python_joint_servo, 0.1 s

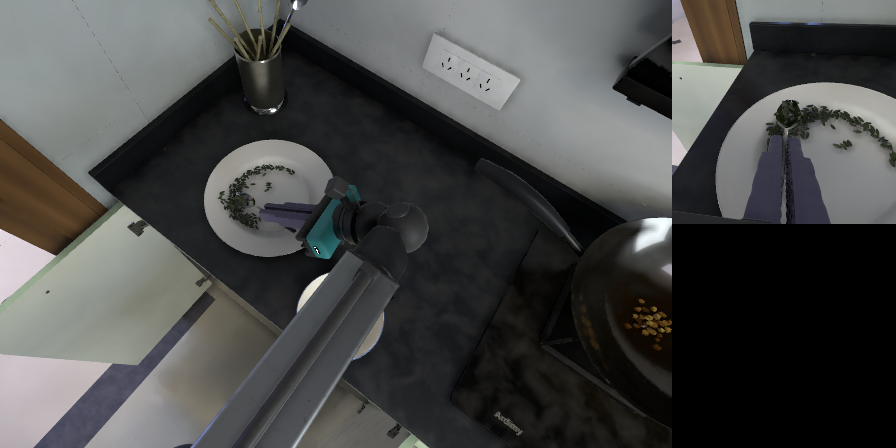R joints -1 79 324 56 -96 86, 823 229 67, -21 82 -53, 97 13 -18, 5. Torso joints 649. Camera 642 -8 676, 36 19 -91, 59 -81 7
arm.servo_j([-0.010, 1.380, 0.324, 0.978, -1.668, 1.497])
arm.gripper.move(0.005)
torso.move(0.649)

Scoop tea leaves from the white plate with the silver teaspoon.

arm.servo_j([-0.013, 1.394, 0.318, 0.944, -1.614, 1.466])
arm.gripper.move(0.000)
